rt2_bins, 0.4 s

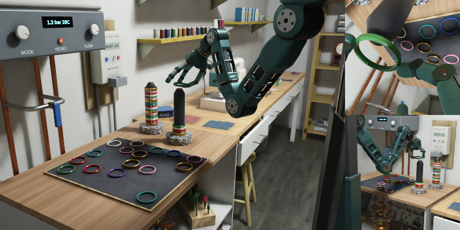R 458 -265 264, 49 11 -87, -35 93 -8, 87, tips 0 -70 153, 1 0 145, -73 42 153. Base. Camera 224 960 523, 21 -93 -30, -98 -22 0

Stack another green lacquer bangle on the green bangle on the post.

0 126 118 120 129 128 123 131 128 128 128 128 128 128 128 128 128 128 128 128
